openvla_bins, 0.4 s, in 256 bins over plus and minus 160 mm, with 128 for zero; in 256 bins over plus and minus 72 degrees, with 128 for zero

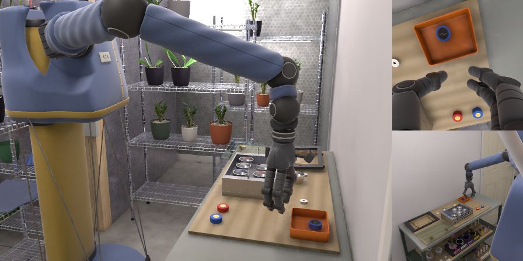R 238 198 1039, 2 97 25, -59 21 -78, 41, tips 0 -33 176, 15 31 178, -15 31 178. Base. Camera 551, -1 -97 -26

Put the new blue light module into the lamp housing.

52 127 143 128 152 134 69 128 128 128 128 128 128 128 128 128 128 128 128
